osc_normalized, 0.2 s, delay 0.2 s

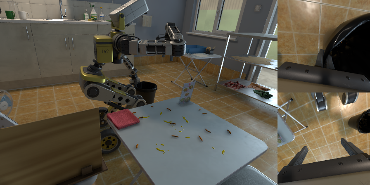R 377 -143 743, 0 0 -100, 0 100 0, 110. L 328 372 273, 12 0 -99, 99 -1 12, 6. Base. Camera -262 -1225 1012, 33 85 -41, 94 -35 4

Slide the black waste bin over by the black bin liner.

[0.000, 0.000, 0.000, 0.000, 0.000, 0.000, -1.00, 0.000, 0.000, 0.000, 0.000, 0.000, 0.000, 0.99, 0.018, 0.000, -0.008]
